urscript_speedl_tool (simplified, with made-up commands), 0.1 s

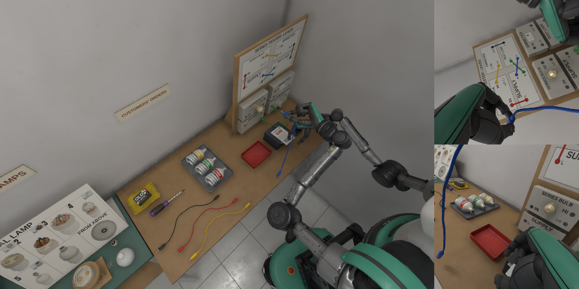R 357 897 604, -29 91 -31, -89 -13 44, 20, tips 15 22 125, 15 71 125, 6 43 74, -10 40 66, -21 39 59. L 265 655 565, -88 29 37, -36 11 -93, 1, tips 12 -35 124, 17 -56 126, 6 -45 63, -10 -43 56, -22 -42 51. Base. Camera 1053, -3 84 55, 100 4 0

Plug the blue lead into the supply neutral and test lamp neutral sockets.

right: speedl(in_tool([-0.001, 0.072, 0.059, -0.06, 0.68, 0.47]), a=5)
right: rq_move(202)
right: set_thumb([0.000, 0.000, 0.000])
right: set_index([0.000, 0.000, 0.000])
right: set_middle([0.000, 0.000, 0.000])
right: set_ring([0.000, 0.000, 0.000])
right: set_little([0.000, 0.000, 0.000])
left: speedl(in_tool([-0.106, -0.003, 0.020, 0.10, 0.00, 0.08]), a=5)
left: rq_move(255)
left: set_thumb([-0.004, 0.047, 0.018])
left: set_index([-0.017, -0.047, 0.019])
left: set_middle([0.000, 0.000, 0.000])
left: set_ring([0.000, 0.000, 0.000])
left: set_little([0.000, 0.000, 0.000])
set_base([0.000, 0.000, 0.00])
